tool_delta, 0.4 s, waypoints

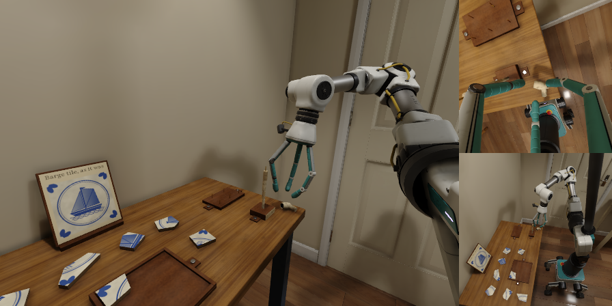R 176 252 571, -19 98 -6, 98 19 7, 45, tips 0 -29 200, 25 15 200, -25 14 200. Camera 313, 1 24 97, 100 -3 0

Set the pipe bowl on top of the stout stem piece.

R500509545496502499500t500501500i500500500m500500500
